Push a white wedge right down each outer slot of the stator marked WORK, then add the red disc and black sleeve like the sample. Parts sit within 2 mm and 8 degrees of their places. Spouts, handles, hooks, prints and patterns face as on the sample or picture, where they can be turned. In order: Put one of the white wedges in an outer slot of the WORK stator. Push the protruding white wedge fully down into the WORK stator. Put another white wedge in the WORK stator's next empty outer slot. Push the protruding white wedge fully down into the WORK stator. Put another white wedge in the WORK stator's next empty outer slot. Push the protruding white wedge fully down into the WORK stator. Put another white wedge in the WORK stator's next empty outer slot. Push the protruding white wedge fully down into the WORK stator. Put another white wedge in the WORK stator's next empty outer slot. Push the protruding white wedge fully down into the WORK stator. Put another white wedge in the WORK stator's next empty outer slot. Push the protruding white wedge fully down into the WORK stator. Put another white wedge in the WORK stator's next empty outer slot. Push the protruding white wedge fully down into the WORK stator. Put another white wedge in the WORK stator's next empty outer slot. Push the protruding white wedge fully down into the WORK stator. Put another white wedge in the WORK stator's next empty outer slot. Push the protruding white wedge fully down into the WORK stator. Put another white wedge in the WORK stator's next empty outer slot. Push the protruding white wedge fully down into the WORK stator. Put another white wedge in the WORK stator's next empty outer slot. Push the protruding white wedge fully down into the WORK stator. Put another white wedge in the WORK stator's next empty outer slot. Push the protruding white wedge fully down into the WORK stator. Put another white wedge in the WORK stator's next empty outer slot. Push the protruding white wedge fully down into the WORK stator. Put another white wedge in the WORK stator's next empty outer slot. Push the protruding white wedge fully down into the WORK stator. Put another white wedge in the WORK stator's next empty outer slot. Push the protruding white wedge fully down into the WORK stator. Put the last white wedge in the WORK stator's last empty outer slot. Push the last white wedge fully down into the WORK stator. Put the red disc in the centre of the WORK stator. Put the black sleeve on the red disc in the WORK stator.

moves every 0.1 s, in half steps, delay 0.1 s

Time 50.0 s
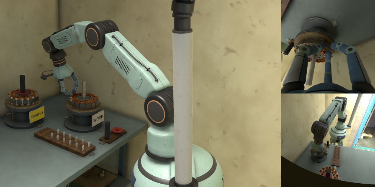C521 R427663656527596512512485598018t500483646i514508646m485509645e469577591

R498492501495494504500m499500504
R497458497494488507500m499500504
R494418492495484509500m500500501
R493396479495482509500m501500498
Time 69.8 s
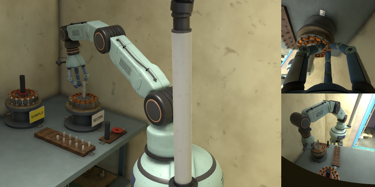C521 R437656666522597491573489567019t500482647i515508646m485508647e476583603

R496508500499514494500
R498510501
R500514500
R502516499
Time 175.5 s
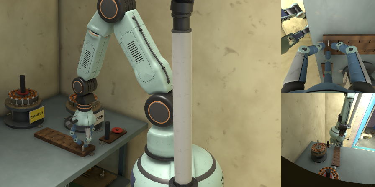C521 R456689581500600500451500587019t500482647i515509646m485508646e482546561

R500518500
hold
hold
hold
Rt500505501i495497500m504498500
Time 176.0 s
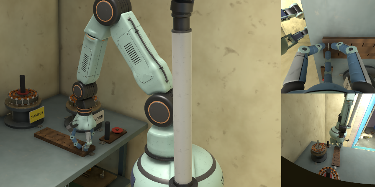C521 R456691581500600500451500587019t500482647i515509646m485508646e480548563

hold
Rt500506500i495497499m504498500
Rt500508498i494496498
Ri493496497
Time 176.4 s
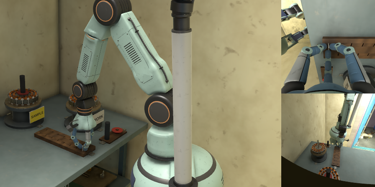C521 R456691581500600500451500587009t500488647i511506646m489506646e480548563

hold
Rt500504499i494496498
Rt500505499i494496498
Rt500507498
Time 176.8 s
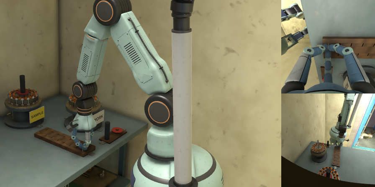C521 R456691581500600500451500587003t500492647i507505645m490506646e480548563

Rt500508497i493494496
Ri493492494
Rt500507496
R500498500
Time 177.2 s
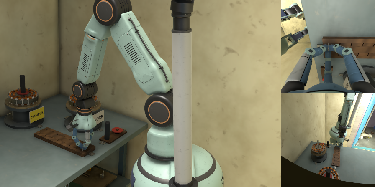C521 R456691581500600500451500587002t500494647i506505645m490506646e480547563

R500482500500502500500
R500464500500506500500
R501450502500518500500
R499446503500528500500
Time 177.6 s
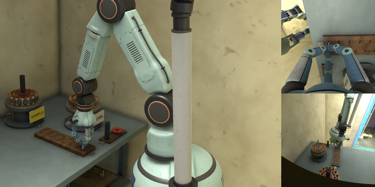C521 R456686581500600500455500589002t500494646i506505645m490506646e483545561

R495446509500534500500
R495448518500536500500
R491454528500536500500
R488460536500534500500
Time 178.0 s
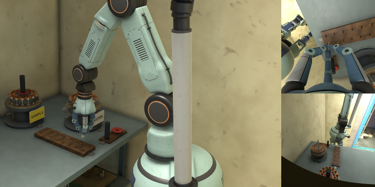C521 R455673585500600500482500598002t500494646i506505645m490506646e494538556

R484466542500534500500
R484472547500536500500
R483474548499536498500
R483476548500536500500
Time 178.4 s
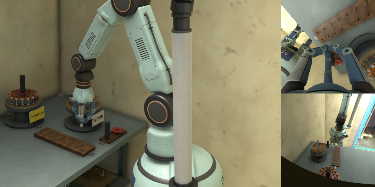C521 R452667593500600500506500600002t500494646i506505645m490506646e495538557

R483476550502536499500
R483474550502536499500
R483476550500534500500
R483478548500534500500
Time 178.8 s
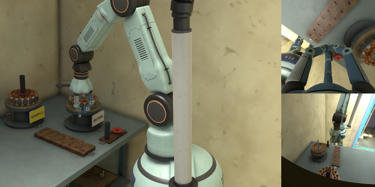C521 R448661604500600500532500595002t500494646i506505645m490506646e494539561

R482478550500536500500
R483480550500534500500
R482484552502536499500
R481488553502536499500
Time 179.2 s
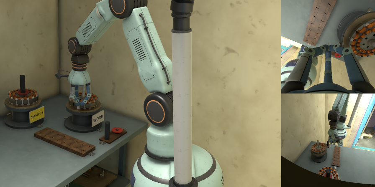C521 R445656615500600499556500583002t500494646i506505645m490506646e493541565

R481492553500534500500
R483496554501534502500
R483500554501536502500
R482502552500536500500
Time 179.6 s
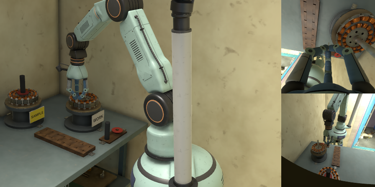C521 R441655627500600500576500565002t500494646i506505645m490506646e490545572

R483504545502530499500
R487506535502522499500
R495504518500512500500
hold
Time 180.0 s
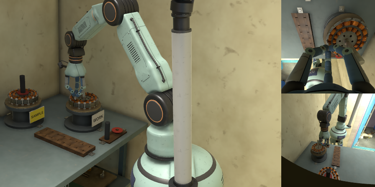C521 R438656636500600500588500548002t500494646i506505645m490506646e486550578

hold
hold
R497500497497500499500
R495500494493500499500
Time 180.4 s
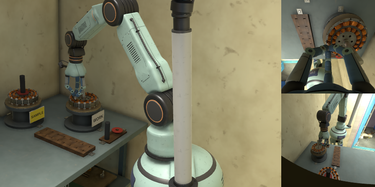C521 R438656636500600499588500547002t500494646i506505645m490506646e486551578

R495504494493500499500
R496508495
R499510498497500499500
R501510502
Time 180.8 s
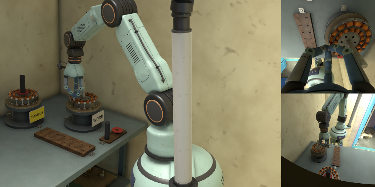C521 R437657634501600495588501547002t500494646i506505645m490506646e485552580

R501510502
R500512500
R500514500
R500516500
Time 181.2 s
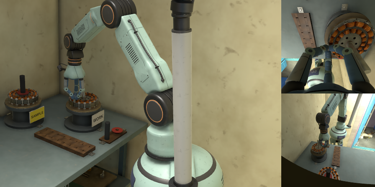C521 R437659635501600495588501547002t500494646i506505645m490506646e484553581

R500518500
R500518500
Rt500499499i495493497
R502506499i496492497
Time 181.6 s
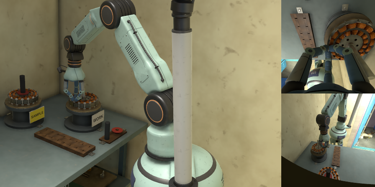C521 R436661635501600495588501547001t500494646i506506644m490506646e484554581

Ri497490498
Ri498490497
R499504498t500504499i497490497
Rt500507499i496491496
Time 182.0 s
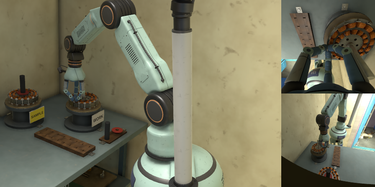C521 R437661635501600495588501547003t500491646i506503644m490506646e484554581

Rt500503499i497498498
R499504498500498500500t500500499i499499499
R499502498499494498500t500498499i501500500m499501500
R497492499498482492500t500496500i503500500m497502500
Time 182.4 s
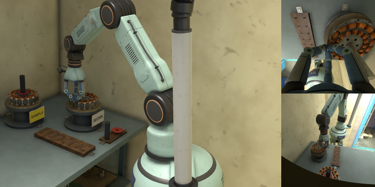C521 R437661635501600495588501548003t500491646i506504644m490506646e484554581

R496482500499470487500t500494500i505501500m495503500
R493478499500464487500t500493500i507503501m496502500
R490480498500464487500t500495500i508504501
R486484498499464487500i505503501
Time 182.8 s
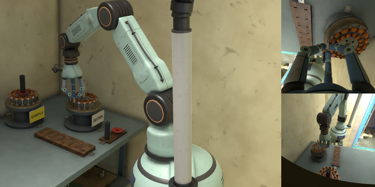C521 R436658635511599496575494566014t500484646i512506645m486509646e482555581

R482488499498464486500i502502501
R480494500500464485500
R484502499499466487500
R490504498499470489500
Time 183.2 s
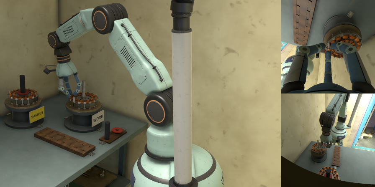C521 R432655635522598500553488584019t500483646i515509646m485509646e477559581

R495504498499474489500
R496508500499484494500
R498512501
R500516500
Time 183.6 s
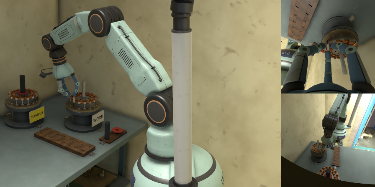C521 R431657635528596503539486591019t500483646i515509646m485509646e473562581

R502516499
R500520500m500500501
R500526500
R500530500
